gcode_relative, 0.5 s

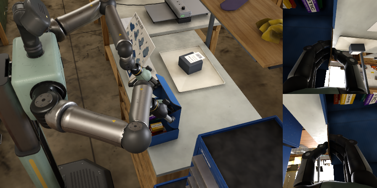R 584 -186 186, 64 3 -77, -3 100 1, 0, tips 0 -9 144, 23 5 145, 0 6 146, -23 6 147. L 582 44 190, 63 -4 -77, 3 100 -3, 0, tips 0 9 144, 23 -5 146, 0 -6 146, -23 -6 146. Base. Camera 203 -969 1225, 20 67 -72, 96 -29 -1

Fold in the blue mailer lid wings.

T1 G91 G1 X1.8 Y9.8 Z0.1 A0.0 B-0.3 C-14.2 S0.0
T2 G91 G1 X1.8 Y-9.5 Z-0.8 A0.1 B-0.2 C14.2 S0.0
